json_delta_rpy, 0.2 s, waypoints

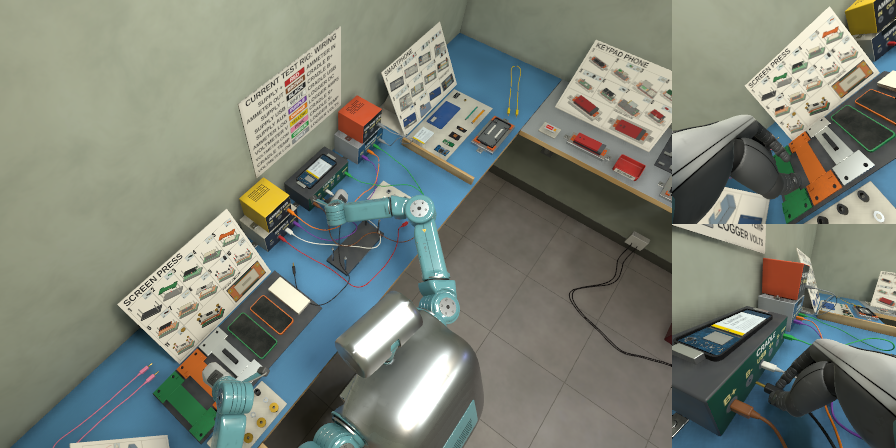R 710 -406 41, 54 0 -84, 0 -100 0, 0, tips 16 36 124, 16 58 125, 7 45 62. L 470 309 224, 0 -3 -100, -100 -7 0, 11, tips 15 -28 124, 15 -65 126, 6 -43 74. Base. Camera 51 343 1474, 34 -41 -85, -77 -63 -1

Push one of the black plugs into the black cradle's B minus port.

{"right": {"position": {"x": 4.2, "y": -0.4, "z": -1.0}, "thumb": {"thumb_x": 0.7, "thumb_y": 6.9, "thumb_z": -2.2}, "index": {"index_x": 1.1, "index_y": -7.5, "index_z": -2.3}, "middle": {"middle_x": 0.0, "middle_y": 0.0, "middle_z": -0.1}}, "left": {"position": {"x": 0.2, "y": 0.0, "z": 0.0}, "thumb": {"thumb_x": 0.2, "thumb_y": 0.2, "thumb_z": -0.2}, "index": {"index_x": 0.0, "index_y": -0.5, "index_z": -0.4}, "middle": {"middle_x": -0.2, "middle_y": -0.2, "middle_z": -0.3}}, "base": {"forward": -0.1, "left": 0.0, "turn_left": 0.0}}
